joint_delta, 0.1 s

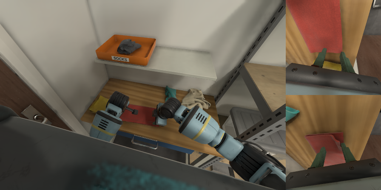R joints 53 11 -70 84 43 -72 -34, 452 42 847, 22 30 -93, -96 -10 -26, 47. L joints 18 4 -11 105 -9 -104 82, 429 256 849, 23 22 -95, -95 28 -16, 41. Torso joints 519. Base. Head 15 47. Camera 85 20 1443, 66 18 -73, 26 -97 0

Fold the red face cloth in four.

R503505503520502485508504 L502499500516499479496506 B500500500
